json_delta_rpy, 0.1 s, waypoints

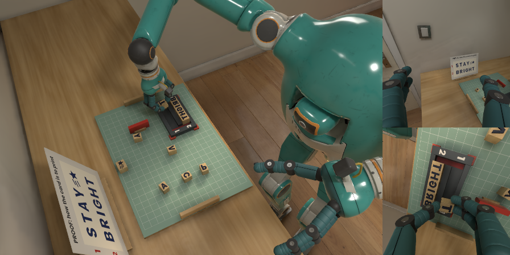R 360 -412 76, -17 1 -99, 98 9 -17, 20, tips 0 -20 146, 12 16 146, -12 18 147. L 519 135 382, 77 -54 -35, -58 -82 0, 126, tips 0 75 145, 12 -74 147, -12 -74 147. Base. Camera 760 251 904, -38 -49 -78, -75 66 -5

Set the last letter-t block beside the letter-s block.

{"right": {"position": {"x": -4.8, "y": 1.8, "z": -11.0}, "rotation": {"roll": -0.5, "pitch": 0.6, "yaw": -3.3}, "grip": 0.04, "thumb": {"thumb_x": 0.0, "thumb_y": 1.3, "thumb_z": 0.1}, "index": {"index_x": 0.0, "index_y": 1.2, "index_z": 0.3}, "middle": {"middle_x": 0.0, "middle_y": -4.0, "middle_z": -1.2}}, "left": {"position": {"x": 0.1, "y": -0.1, "z": 0.7}, "rotation": {"roll": 0.1, "pitch": 0.1, "yaw": 0.1}}, "base": {"forward": -0.5, "left": 0.2, "turn_left": 0.0}}
